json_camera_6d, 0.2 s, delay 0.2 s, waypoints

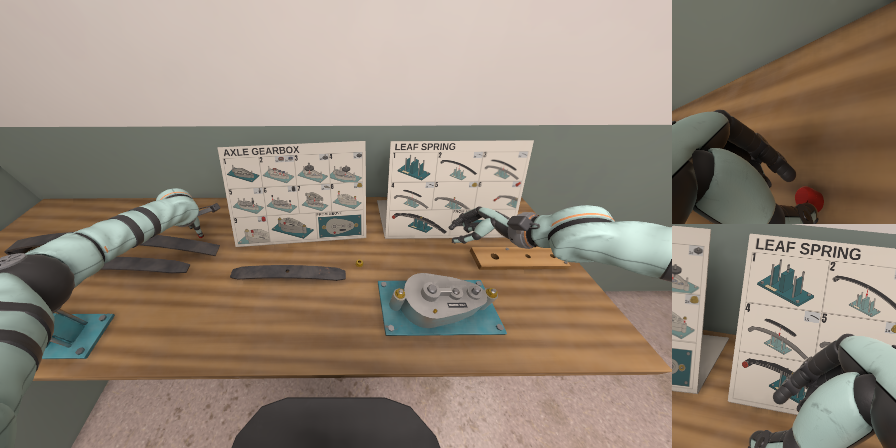R 272 20 526, -63 45 63, 18 -71 68, 15, tips 12 20 104, 13 59 105, 5 37 62. L -450 22 752, 0 68 73, 71 52 -49, 12, tips 13 -22 104, 13 -56 105, 5 -37 62. Base. Head 0 41. Camera 587, 0 -69 -73
{"right": {"position": [0.272, 0.020, 0.526], "rotation": [-0.754, -0.542, -0.371, 0.176, -0.712, 0.680], "gripper": 0.015, "thumb": [0.012, 0.020, 0.104], "index": [0.013, 0.059, 0.105], "middle": [0.005, 0.037, 0.062]}, "left": {"position": [-0.450, 0.022, 0.752], "rotation": [0.708, -0.516, 0.482, 0.706, 0.515, -0.486], "gripper": 0.012, "thumb": [0.013, -0.022, 0.104], "index": [0.013, -0.056, 0.105], "middle": [0.005, -0.037, 0.062]}, "base": [0.000, 0.000, 0.000], "head": [0.001, 0.722]}

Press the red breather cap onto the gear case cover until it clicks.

{"right": {"position": [0.272, 0.020, 0.527], "rotation": [-0.756, -0.537, -0.375, 0.169, -0.713, 0.680], "gripper": 0.016, "thumb": [0.012, 0.020, 0.104], "index": [0.013, 0.059, 0.105], "middle": [0.005, 0.037, 0.062]}, "left": {"position": [-0.450, 0.030, 0.759], "rotation": [0.708, -0.517, 0.481, 0.706, 0.517, -0.484], "gripper": 0.015, "thumb": [0.013, -0.019, 0.104], "index": [0.013, -0.059, 0.105], "middle": [0.005, -0.037, 0.062]}, "base": [0.001, 0.000, 0.000], "head": [0.001, 0.722]}
